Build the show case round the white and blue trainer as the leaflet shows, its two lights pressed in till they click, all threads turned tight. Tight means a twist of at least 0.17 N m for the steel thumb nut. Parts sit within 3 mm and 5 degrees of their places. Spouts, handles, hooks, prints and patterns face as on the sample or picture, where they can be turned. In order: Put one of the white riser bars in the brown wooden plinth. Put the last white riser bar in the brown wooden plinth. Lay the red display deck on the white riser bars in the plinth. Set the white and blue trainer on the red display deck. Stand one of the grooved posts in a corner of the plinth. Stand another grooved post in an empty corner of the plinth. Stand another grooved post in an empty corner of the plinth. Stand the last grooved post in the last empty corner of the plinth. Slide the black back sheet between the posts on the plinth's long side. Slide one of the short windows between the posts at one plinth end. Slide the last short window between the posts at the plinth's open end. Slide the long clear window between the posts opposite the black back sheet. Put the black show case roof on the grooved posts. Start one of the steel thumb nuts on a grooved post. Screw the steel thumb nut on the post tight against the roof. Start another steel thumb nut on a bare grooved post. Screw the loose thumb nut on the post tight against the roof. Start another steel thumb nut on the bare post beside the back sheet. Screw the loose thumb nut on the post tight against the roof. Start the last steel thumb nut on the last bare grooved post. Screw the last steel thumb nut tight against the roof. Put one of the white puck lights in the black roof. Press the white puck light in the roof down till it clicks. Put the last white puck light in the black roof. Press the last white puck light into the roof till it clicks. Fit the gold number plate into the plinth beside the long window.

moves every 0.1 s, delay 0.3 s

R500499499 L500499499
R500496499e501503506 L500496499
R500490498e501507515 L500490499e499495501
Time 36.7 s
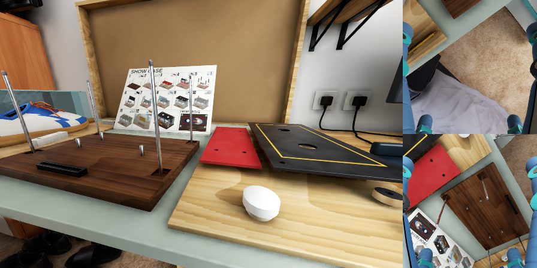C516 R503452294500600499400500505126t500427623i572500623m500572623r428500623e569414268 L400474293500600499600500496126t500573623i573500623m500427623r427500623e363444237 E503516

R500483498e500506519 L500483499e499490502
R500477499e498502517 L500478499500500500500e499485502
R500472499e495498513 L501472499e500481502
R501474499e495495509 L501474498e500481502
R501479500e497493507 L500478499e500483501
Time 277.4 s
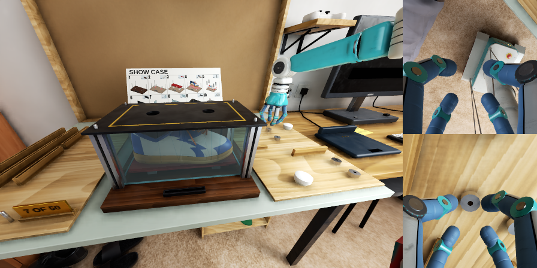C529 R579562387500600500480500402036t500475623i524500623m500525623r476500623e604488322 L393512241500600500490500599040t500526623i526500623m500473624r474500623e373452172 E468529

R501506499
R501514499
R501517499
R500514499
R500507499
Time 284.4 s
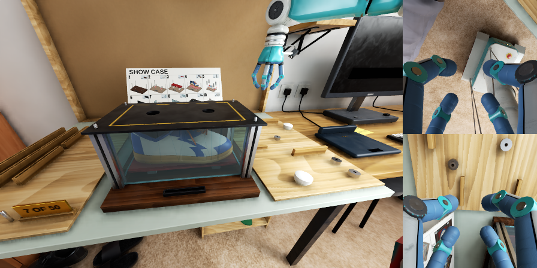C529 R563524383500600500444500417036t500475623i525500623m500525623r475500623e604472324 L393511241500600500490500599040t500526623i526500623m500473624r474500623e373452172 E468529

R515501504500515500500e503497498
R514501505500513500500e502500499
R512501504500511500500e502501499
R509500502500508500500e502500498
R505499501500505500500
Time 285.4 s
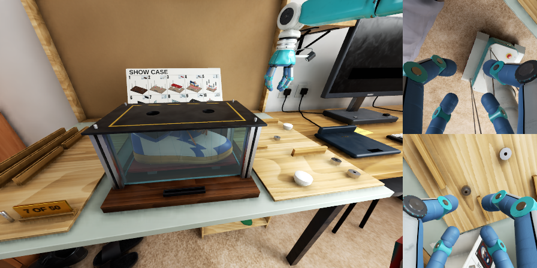C529 R575526388500600500415500448036t500475623i525500623m500525623r475500623e606472323 L393512241500600500490500599040t500526623i526500623m500473624r474500623e373452172 E468529

Rt500472504i540500502m500531504r460500502
Rt500460500i556500492m500540500r444500492
Rt500469497i549500486m500534496r451500486
Rt500480495r471500487
hold
Ri509500494r491500493
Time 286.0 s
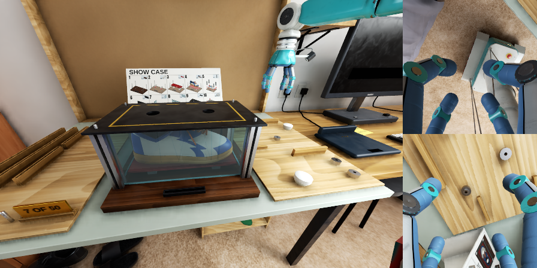C529 R575526388500600500415500448077t500455628i550500628m500545628r449500627e606472323 L393512241500600500490500599040t500526623i526500623m500473624r474500623e373452172 E468529

Ri506500495r492500494
R500493499i506500495m500501500
R500484499500499500500
R498482501500495500500t500510500m500491500
R495489502500489500500t500513500m500488500
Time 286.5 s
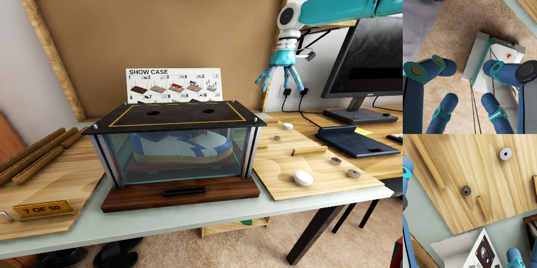C529 R575526388500600500415500448126t500427623i593500611m500572623r406500611e606472323 L393512241500600500490500599040t500526623i526500623m500473624r474500623e373452172 E468529

R492497503500485500500t500512500m500489499
R492499503500483500500t500508500m500490499
R492499503500483500500t500506500m500489500
R492498503501483501500t500505500m500488500
R491499503501483501500t500505500m500488500
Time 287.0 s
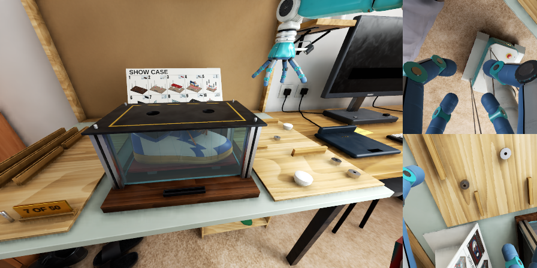C529 R573520389500600500423500436108t500440623i596500608m500561623r403500608e604471324 L393512241500600500490500599040t500526623i526500623m500473624r474500623e373452172 E468529

R492501504500482500500t500506500m500488500
R492504504500482500500t500508500m500488500
R491509503500483500500t500508500m500488500
R492517503500484500500t500508500m500488500
R493527503500485500500t500508500m500488500
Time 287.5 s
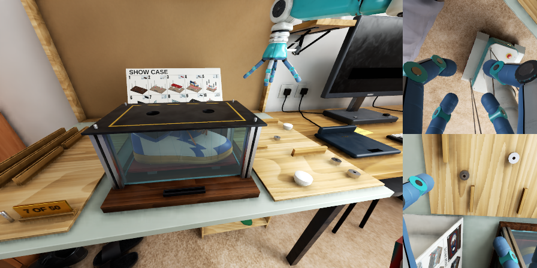C529 R569521391500600500449500414082t500449623i596500608m500544623r403500608e599472326 L393512241500600500490500599040t500526623i526500623m500473624r474500623e373452172 E468529

R495534502500488500500t500512500m500495500
R496538501501492500500t500512500m500495500
R498540500501496500500t500512500m500497500e496516501
R500540500500498500500t500502499i499500501m500493498
R500540499t500508497i497500503m500484494r502500502
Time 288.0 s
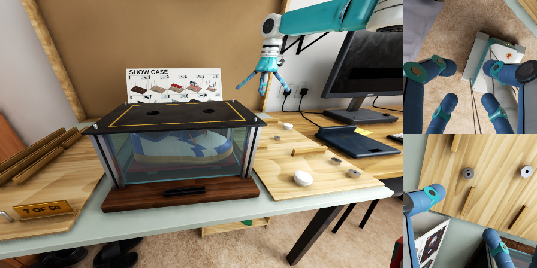C529 R564533393500600500476500403053t500462623i596500608m500528623r403500608e595478328 L393512241500600500490500599040t500526623i526500623m500473624r474500623e373452172 E468529

R500540499t500503499i500500501m500497499r501500500
R500534499t500510498i498500502m500491497r502500501
R500525499t500499502i501500499m500508503r499500499
R500515499t500498502r498500498
Rr498500498
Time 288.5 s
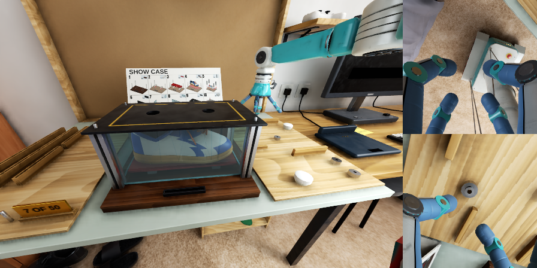C529 R564555393500600500480500402029t500475621i595500609m500517620r405500610e592488328 L393511241500600500490500599040t500526623i526500623m500473624r474500623e373452172 E468529

R501500500t500499500i502500498r497500497
hold
Rr497500497
R500502499
R500510499
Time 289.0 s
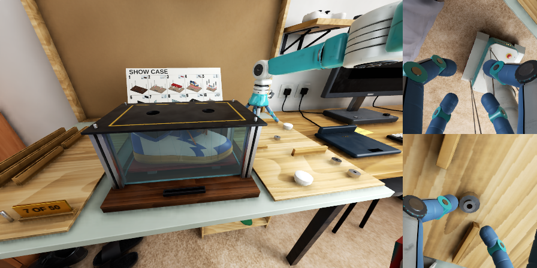C529 R564563393500600500480500402036t500475623i595500610m500524623r408500612e589492328 L393511241500600500490500599040t500526623i526500623m500473624r474500623e373452172 E468529

R500515499
R500515499
R500511499
R501504499
hold
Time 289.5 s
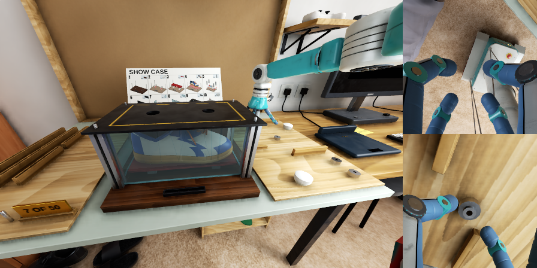C529 R563568393500600501480500402036t500475623i595500610m500525623r408500613e588495328 L393511241500600500490500599040t500526623i526500623m500473624r474500623e373452172 E468529

hold
R500499500t500504500m500495500r495500496
hold
Rt500504500
Rt500504500m500495500
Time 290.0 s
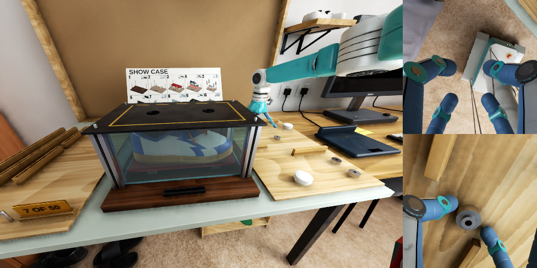C529 R564571393500600501480500402036t500475623i595500610m500525623r408500613e587496328 L393511241500600500490500599040t500526623i526500623m500473624r474500623e373452172 E468529

Rt500504500m500495500
Rt500504500m500494500
Rt500504500m500494499
Rt500504500m500493499
Rt500501500m500496499
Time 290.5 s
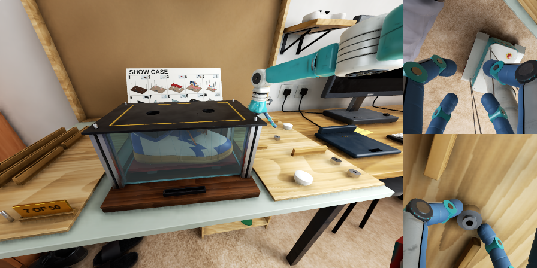C529 R563571393500600500480500402025t500482623i595500610m500520624r404500609e586496328 L393511241500600500490500599040t500526623i526500623m500473624r474500623e373452172 E468529

Rt500506497i500500499m500487494r501500501
Rt500512493i498500502m500478488r504500503
Rt500516490i495500504m500475484r506500505
Ri495500504m500476486r505500504
Ri495500504m500476486r505500504
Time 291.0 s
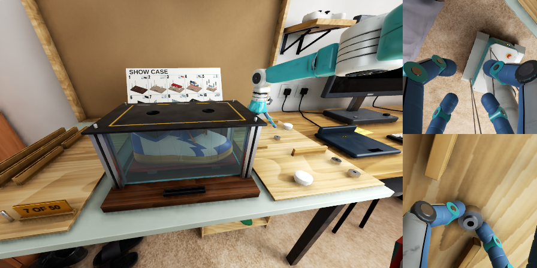C529 R563571393500600500480500402020t500484623i594500610m500518624r404500609e586496328 L393511241500600500490500599040t500526623i526500623m500473624r474500623e373452172 E468529

Ri495500503r505500504
Rr506500504
Ri497500502
Ri495500503 Lt500503501i504500501m500498500r496500501
Ri495500503r503500502 Lt500514504i516500503m500487503r484500503
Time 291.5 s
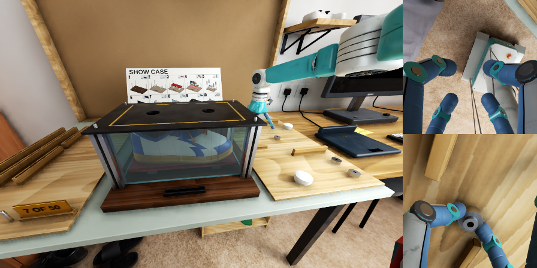C529 R563571393500600501480500402018t500485622i586500617m500516623r412500616e586497328 L393511241500600500490500599040t500526623i526500623m500473624r474500623e373452172 E468529

Ri497500502r504500502 Lt500528504i539500502m500471503r460500502
Ri498500501 Lt500535501i554500492m500461500r445500492
Lt500530497i547500486m500467497r453500486
Rr503500501 Lt500519496m500480496r472500486
Li513500492r486500491
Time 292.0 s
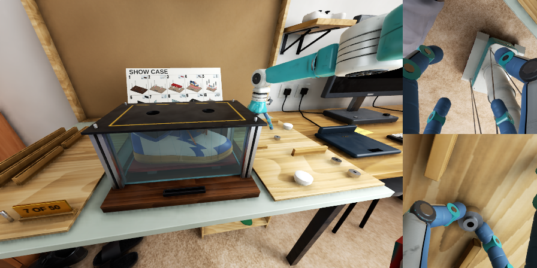C529 R563571393500600501480500402018t500485622i581500620m500516623r419500620e586497328 L393511241500600500490500599080t500547628i552500627m500454627r447500628e373452172 E468529

Ri498500501r503500501 Li509500494r490500493
Li507500495r493500495
R500493499 Li505500496
R501484500
R500471500
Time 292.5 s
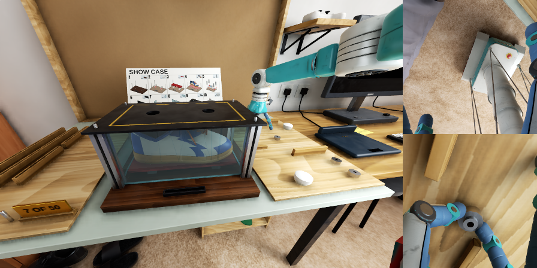C529 R563571393500600501480500402018t500485622i579500621m500516623r423500621e586497328 L393511241500600500490500599126t500572624i593500612m500428624r406500611e373452172 E468529

R500460500
R501453500e512474501
R501450499
R500449499
R500448500
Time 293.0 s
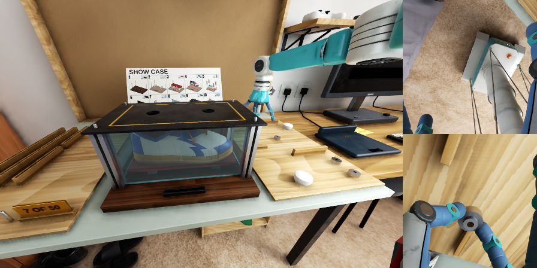C529 R563557393500600501480501402018t500485622i578500621m500516623r424500621e590491328 L393511241500600500490500599126t500573624i596500609m500427624r404500609e373452172 E468529

R500448500
R500449499
R501451499
R501453499
R501461499
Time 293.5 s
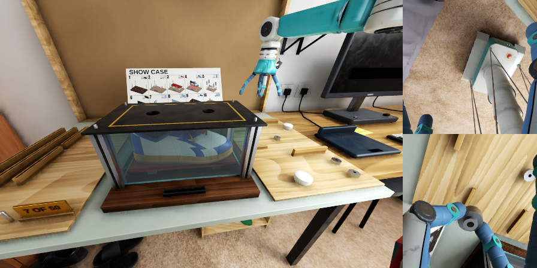C529 R563530393500600501480501402018t500485622i578500621m500516623r424500621e595478328 L393512241500600500490500599126t500573624i596500609m500427624r404500609e373452172 E468529

R500471499
R500483499
R500492500
hold
hold
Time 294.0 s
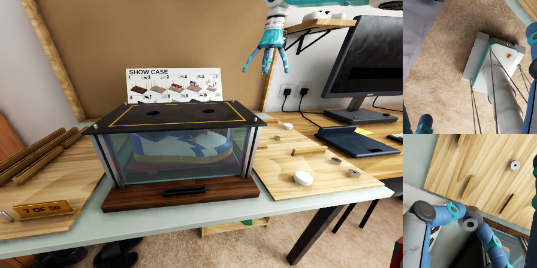C529 R564510393500600501480500402018t500485622i578500621m500516623r424500621e594469328 L393512241500600500490500599126t500573624i596500609m500427624r404500609e373452172 E468529

hold
R493497491498500503500 L504497501502501497500t500492500m500508500
R485496481496500507500e510498496 L507496504505501494500t500488500m500512500
R477494472494500511500 L510494506508502491500t500490499m500510499
R471492465491500514500 L513492508510503489500t500492499m500509499
R467492462490500515500 L515492510511503487500t500494499m500510499
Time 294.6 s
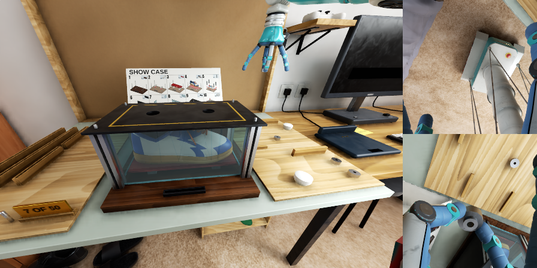C529 R562509392498600499480499402018t500485622i578500621m500516623r424500621e594468328 L394511241502600502490499600126t500570624i596500609m500430624r404500609e373452171 E468529

R467493462490500516500 L514493510512503487500t500494500m500511500
R467493462490500516500 L514492510512503487500t500494500m500512500
R469492463490500516500e512504494 L514492509512503486500t500493500m500512500
R469493464490500516500e511504494 L514493509512503486500t500493500m500512500
R468493464490500516500e510506494 L514493509512503487500t500493500m500512500
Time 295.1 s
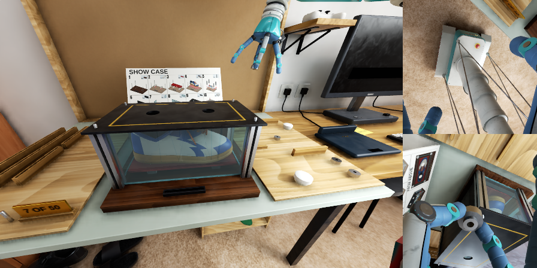C529 R545506373473595484483479404018t500485622i578500621m500516623r424500621e601469325 L401508247523595519493482598095t500556623i596500609m500447623r404500609e373453166 E468529

R468494464489500516500e509507495 L513493509511503487500t500492500m500512500
R469493465489500516500e507509495 L513493509511503487500t500492500m500512500
R469494464490500516500 L514493509512503486500t500489500m500511500
R469494464490500516500 L514494509512503486500t500488500m500505500
R469494464490500516500 L513494509512503487500t500488500m500504500
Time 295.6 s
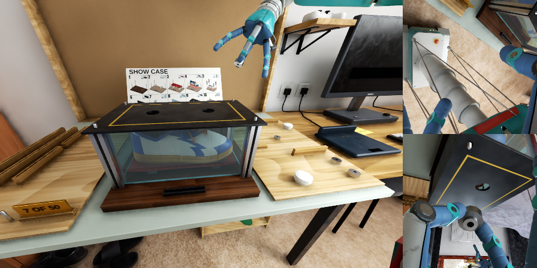C529 R527502352447578466492456410018t500485622i578500621m500516623r424500621e607472322 L409504253547580537491463592067t500545623i596500609m500465623r404500609e374455162 E468529

R468494464490500517500e502516498 L513494510512503487500t500498500m500504499
R468494464490500516500 L514494510511503487500t500493498i499500501m500515495r503500502
R467495462490500516500t500516491m500477487r501500501 L515493509511503486500t500497500i501500499m500501500r500500499
R467494463490501516500 L514494509512503486500t500490497i499500501m500510496r501500501
R467494462490501516500e488530501 L515494510512503487500t500499501i501500499m500493502r498500499e496519509
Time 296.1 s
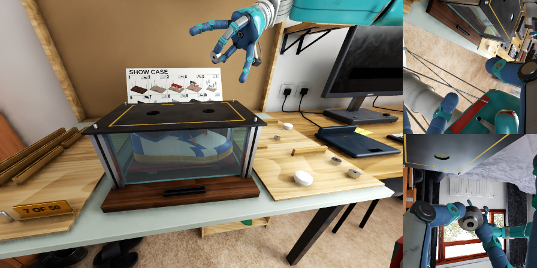C529 R509499332427551454508439421018t500485622i578500621m500516623r424500621e609480320 L417501259567556549484446583041t500529623i596500609m500475623r404500608e373459162 E468529

R465494461491500515500e483530502 L516493511512503487500t500500501m500494502e496521512
R464495461491500514500e477532503 L519493513511503487500
R465496466493500511500e474527504 L523495516510502488500
R467496470495500508500e472521505 L528495518509502489500
R471496475497500505500e473512506 L529495518507502493500
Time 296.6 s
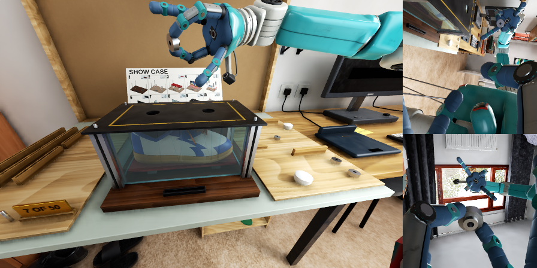C529 R490496311417518448527430433018t500486622i578500621m500516623r425500622e603495321 L426497265581525554473434570032t500524623i595500610m500479622r404500608e371470166 E468529

R473498478498500503500e474507507 L529496517505501495500
R473498480499500502500e473503508 L529497516503501497500
R474498481499500501500e473500507 L527498515501500498500
R477498484e476497506 L523498513501500499500
R481498487e480496506 L519499510
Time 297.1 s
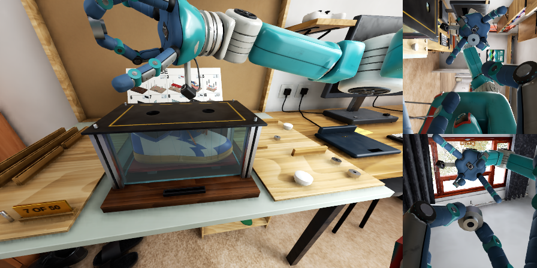C529 R472494295415501447537429440018t500486622i578500621m500516623r425500622e588505324 L440494275585502553464430561035t500525623i595500610m500476623r404500609e370485179 E468529

R490499493e489497504 L511499505
R497499497e497499501 L504499501
Re500499500
hold
L501499500
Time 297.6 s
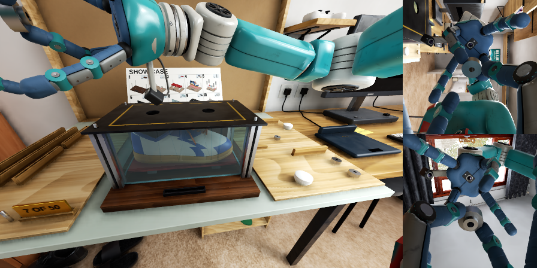C529 R461494288415500447537429441018t500486622i578500621m500516623r425500622e577504327 L451494281585500552463430560035t500525623i595500610m500476623r404500609e371489190 E468529

L507498503
L513497506500499500500
L513497507
L511498506
L509499505
